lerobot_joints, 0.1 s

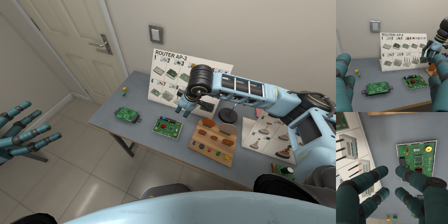R joints 66 47 -71 123 -117 92 108, 444 -132 1013, 28 5 -96, -77 61 -20, 9, tips 19 -13 131, 19 13 131, -19 12 131, -19 -12 131. L joints -27 16 59 140 -64 77 -134, 339 301 1181, 71 -70 -7, -70 -71 7, 112, tips 19 66 131, 19 -66 131, -19 -66 131, -19 66 131. Torso joints 766. Base. Camera 124 -11 1456, 57 -8 -81, -14 -99 0
{"right_j1.pos": 66.4, "right_j2.pos": 47.4, "right_j3.pos": -71.0, "right_j4.pos": 123.3, "right_j5.pos": -117.4, "right_j6.pos": 91.8, "right_j7.pos": 108.1, "right_grip.pos": 8, "right_thumb_x.pos": 18.8, "right_thumb_y.pos": -12.7, "right_thumb_z.pos": 131.0, "right_index_x.pos": 18.6, "right_index_y.pos": 12.7, "right_index_z.pos": 131.3, "right_middle_x.pos": -18.6, "right_middle_y.pos": 12.2, "right_middle_z.pos": 130.9, "right_ring_x.pos": -18.6, "right_ring_y.pos": -11.8, "right_ring_z.pos": 131.0, "left_j1.pos": -27.3, "left_j2.pos": 16.1, "left_j3.pos": 59.5, "left_j4.pos": 139.7, "left_j5.pos": -63.8, "left_j6.pos": 77.2, "left_j7.pos": -134.0, "left_grip.pos": 100, "left_thumb_x.pos": 18.6, "left_thumb_y.pos": 66.1, "left_thumb_z.pos": 131.0, "left_index_x.pos": 18.6, "left_index_y.pos": -66.1, "left_index_z.pos": 131.0, "left_middle_x.pos": -18.6, "left_middle_y.pos": -66.1, "left_middle_z.pos": 131.0, "left_ring_x.pos": -18.6, "left_ring_y.pos": 66.1, "left_ring_z.pos": 131.0, "t1.pos": 765.5, "forward.pos": 0.0, "left.pos": 0.0, "turn_left.pos": 0.0}

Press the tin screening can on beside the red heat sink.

{"right_j1.pos": 68.4, "right_j2.pos": 63.1, "right_j3.pos": -62.3, "right_j4.pos": 131.4, "right_j5.pos": -111.8, "right_j6.pos": 90.8, "right_j7.pos": 108.7, "right_grip.pos": 7, "right_thumb_x.pos": 18.8, "right_thumb_y.pos": -12.6, "right_thumb_z.pos": 131.0, "right_index_x.pos": 18.6, "right_index_y.pos": 11.9, "right_index_z.pos": 131.4, "right_middle_x.pos": -18.6, "right_middle_y.pos": 11.7, "right_middle_z.pos": 131.2, "right_ring_x.pos": -18.6, "right_ring_y.pos": -12.2, "right_ring_z.pos": 131.4, "left_j1.pos": -27.4, "left_j2.pos": 16.1, "left_j3.pos": 59.4, "left_j4.pos": 139.7, "left_j5.pos": -63.9, "left_j6.pos": 77.2, "left_j7.pos": -134.0, "left_grip.pos": 100, "left_thumb_x.pos": 18.6, "left_thumb_y.pos": 66.1, "left_thumb_z.pos": 131.0, "left_index_x.pos": 18.6, "left_index_y.pos": -66.2, "left_index_z.pos": 131.0, "left_middle_x.pos": -18.6, "left_middle_y.pos": -66.2, "left_middle_z.pos": 131.0, "left_ring_x.pos": -18.6, "left_ring_y.pos": 66.2, "left_ring_z.pos": 131.0, "t1.pos": 765.6, "forward.pos": -0.1, "left.pos": 0.1, "turn_left.pos": 0.0}
